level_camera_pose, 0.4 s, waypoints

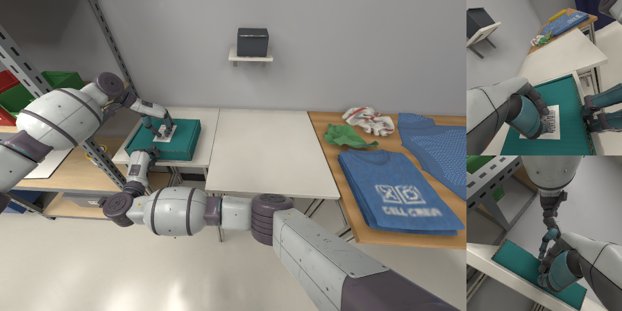R -335 544 476, 6 61 79, 5 -79 61, 4, tips 21 46 153, 30 70 154, 6 70 155. L -317 506 589, 0 100 1, -95 0 -33, 11, tips 21 -43 153, 30 -74 154, 6 -75 154. Base. Head 0 48. Camera 584, 0 74 67, 100 0 0
R416636369506561579505421561004t500500500i500500500m500500500 L421626397500600501405500467011t500500500i500500500m500500500 B500500500 E500500

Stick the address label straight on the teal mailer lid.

R417636371506561579505421561005i500501500m500503501 L421627396500600501405500468009m500501501
